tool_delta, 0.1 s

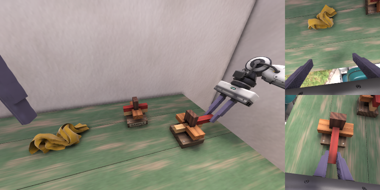R 314 309 334, -48 87 -12, -25 0 97, 23. L -280 119 116, 0 100 0, 97 0 25, 128. Base. Camera 402, 0 49 87, 100 0 0

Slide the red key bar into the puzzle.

R505499503500500500477 L500500500 B500500500
